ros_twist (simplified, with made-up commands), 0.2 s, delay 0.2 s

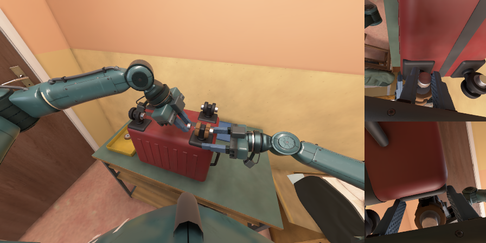R 401 -75 273, 29 93 -23, -95 30 0, 68. L 423 1 309, 8 -54 -84, 92 -29 27, 21. Base. Head 2 41. Camera 115 4 590, 76 2 -65, 3 -100 0

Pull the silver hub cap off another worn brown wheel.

right_twist: {linear: {x: 0.004, y: 0.019, z: 0.000}, angular: {x: 0.00, y: 0.00, z: 0.00}}
right_gripper: {position: 0.058}
left_twist: {linear: {x: 0.008, y: 0.016, z: -0.001}, angular: {x: 0.00, y: 0.00, z: 0.00}}
left_gripper: {position: 0.000}
cmd_vel: {linear: {x: -0.001, y: -0.002}, angular: {z: 0.00}}
head: {pan: 0.00, tilt: 0.00}
